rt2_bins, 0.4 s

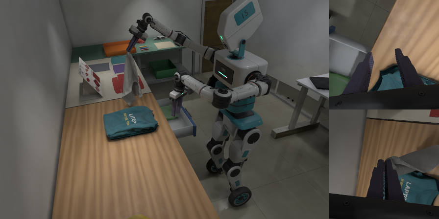R 646 -481 1290, 59 -13 -80, -81 -2 -59, 4. L 477 10 1003, 12 -6 -99, 83 55 7, 46. Base. Camera 904 1117 1822, -25 -79 -56, -94 33 -4

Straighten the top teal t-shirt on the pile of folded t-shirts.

0 129 131 169 126 115 125 243 128 128 128 128 128 128 164 128 128 128
